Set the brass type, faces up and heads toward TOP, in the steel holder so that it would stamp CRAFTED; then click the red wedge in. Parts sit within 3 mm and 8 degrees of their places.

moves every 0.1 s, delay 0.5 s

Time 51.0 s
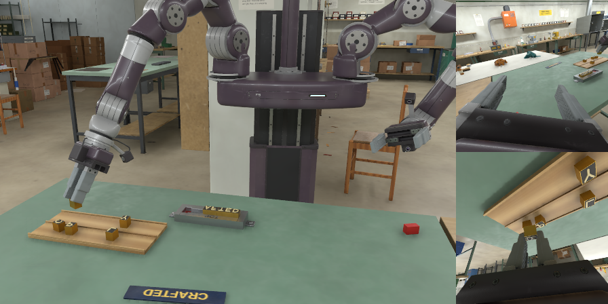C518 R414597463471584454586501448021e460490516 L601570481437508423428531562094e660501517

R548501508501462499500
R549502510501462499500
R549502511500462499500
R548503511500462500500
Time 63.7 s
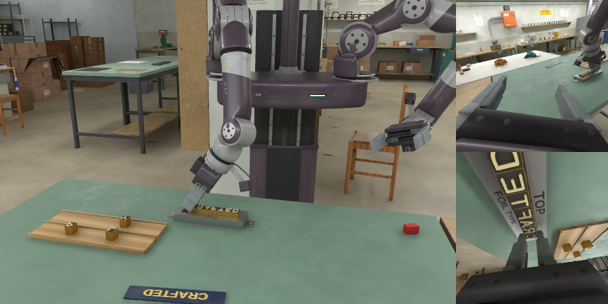C518 R474608477448584513476500403021e503499505 L601570481437508423428531562094e660501517

R526481498497507490500 L522499507500489500500
R546485496495512483500 L525499508500488500500
R558491495493514480500 L529499510500486500500
R563494493492515478500 L531499512500485500500
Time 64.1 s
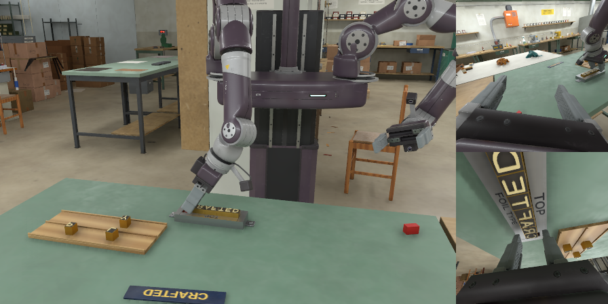C518 R475606477448585513476500403040e503498505 L604570481441508420425530559094e662501520

R564496492491516478500 L529499514500485500500
R563498492490516479500 L528499515500485499500
R562499491489516481500 L526499516500486499500
R562498491489516482500 L524499516500487500500
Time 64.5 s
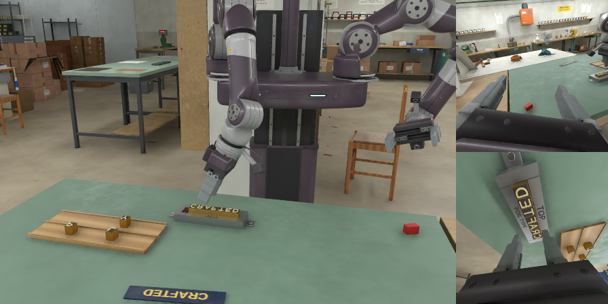C518 R492600475468594512462499408040e506489507 L615570484456508411416530544094e665501533

R563498490488516484500 L521500515500488500500
R562499490488516485500 L517500513500490500500
R561500490489516487500 L511499510500493500500
R557500491489515489500 L506499506500495500500
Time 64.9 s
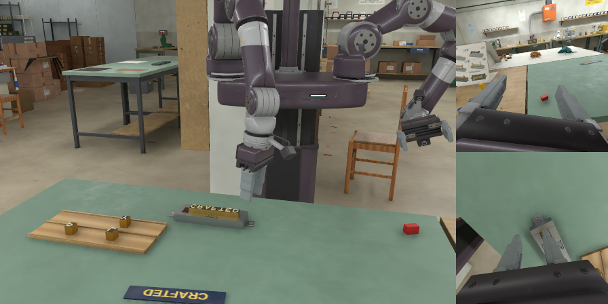C518 R519599471496600501442499419040e511485510 L628570490476508403408531525094e666501549

R546500492491512492500 L503499502
R535499494494509494500
R528500496496507495500
R526500497495508496500
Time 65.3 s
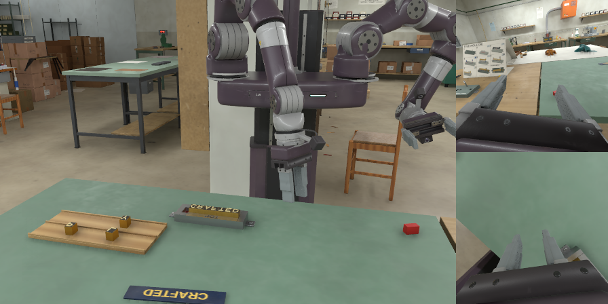C518 R542599467512598485426499433040e517486512 L635570495490508401405530512094e665501557

R533501496494509498500 L499500500
R545501493493512497500
R555501492492515495500
R558501492492516495500
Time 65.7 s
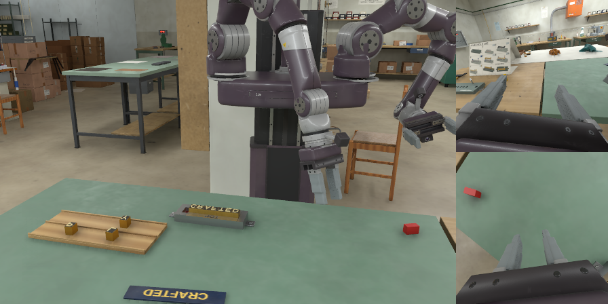C518 R561599463519594472416501446040e532483507 L637570496493508401405530509094e664501560

R557502492493516496500
R556504492493515497500
R548505494494513497500
R535506496496509498500
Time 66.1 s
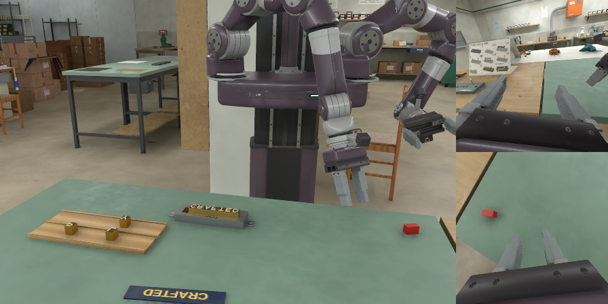C518 R576600461517591461409499459040e545483503 L637570496493508401405530509094e664501560

R522505497498505498500
hold
hold
R500498499499500499500
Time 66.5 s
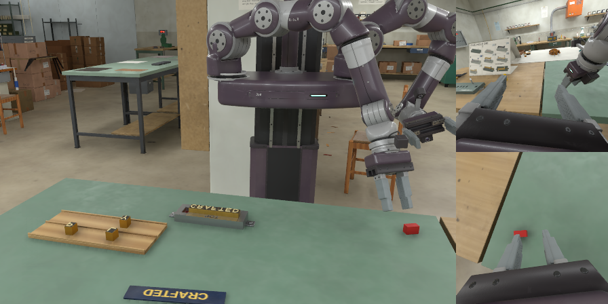C518 R601603457508585448402499482040e565495509 L637570496493508401405530509094e664501560

hold
R500499500
hold
hold
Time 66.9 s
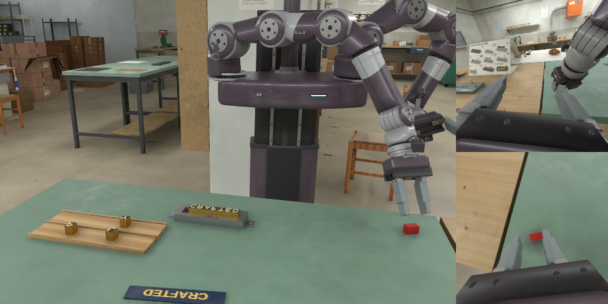C518 R606605456506584446401499487040e567501511 L637570496493508401405530509094e664501560

R498499500 L498498500
hold
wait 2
R496501496
R493503493
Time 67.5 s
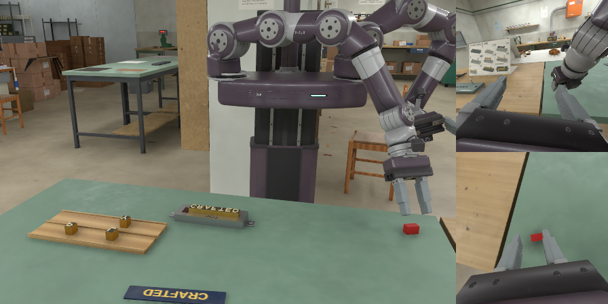C518 R606604456507584446401500487040e567501511 L637570496493508401405530509094e664501560

R493508493
R495512495
R497513498
R499510500
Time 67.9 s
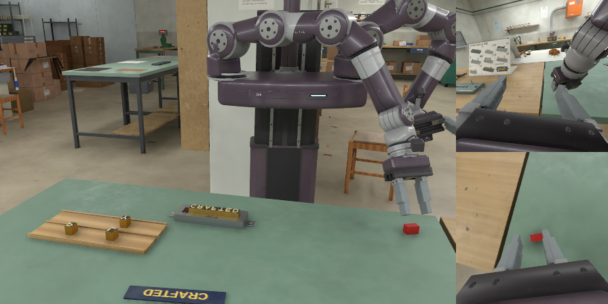C518 R606605455507584446401500487040e567501510 L637570496493508401405530509094e664501560

R499505500
hold
hold
hold
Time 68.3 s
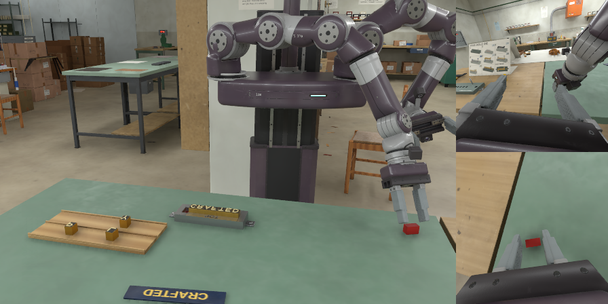C518 R604608453507584446401500487040e566504509 L637570496493508401405530509094e664501560

R499500501500500500460
hold
hold
hold
R498493500
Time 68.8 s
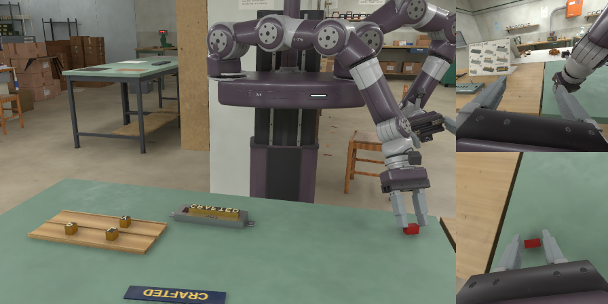C518 R604611453507584446401500487040e566507508 L637570496493508401405530509094e664501560

R498482500
R488475502501497500500
R468476505503492501500
R451481508505488501500 L498499501
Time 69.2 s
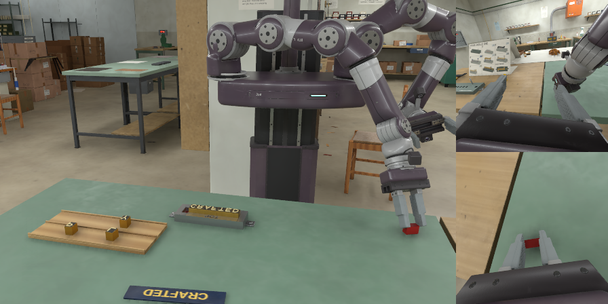C518 R604611453507584446401499487029e566507508 L637570496493508401405530509094e664501560

R441488511507486502500
R436494512507485503500
R435497512506484503500
R445499511505486503500
